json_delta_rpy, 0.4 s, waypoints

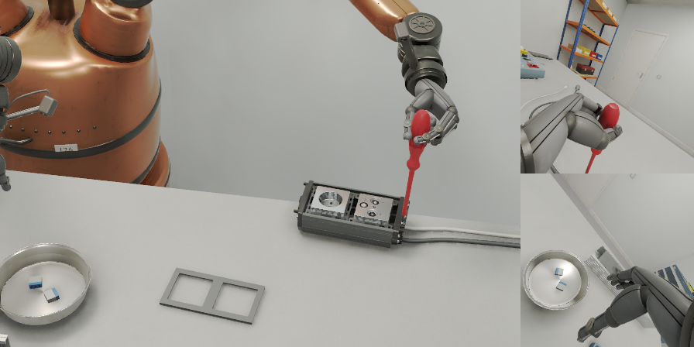R 594 112 143, 0 0 -100, 100 0 0, 81, tips 13 -10 103, 18 89 104, 3 90 105, -11 90 102. L 425 710 215, 84 -46 -29, -49 -87 -2, 1, tips 17 -28 102, 15 -44 102, 5 -40 53, -9 -36 47. Camera 1452 640 987, -76 -12 -64, -16 99 0

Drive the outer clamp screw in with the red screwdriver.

{"right": {"position": {"x": 0.9, "y": 1.0, "z": -0.8}, "rotation": {"roll": -0.1, "pitch": 0.0, "yaw": 0.0}}, "left": {"position": {"x": 0.4, "y": 0.3, "z": 0.8}, "rotation": {"roll": -0.9, "pitch": 0.2, "yaw": 0.9}, "grip": 0.05, "thumb": {"thumb_x": -0.1, "thumb_y": 3.3, "thumb_z": 0.3}, "index": {"index_x": 0.0, "index_y": -3.1, "index_z": 0.4}, "middle": {"middle_x": 0.0, "middle_y": 0.5, "middle_z": 0.5}, "ring": {"ring_x": 0.0, "ring_y": 0.3, "ring_z": 0.8}}}
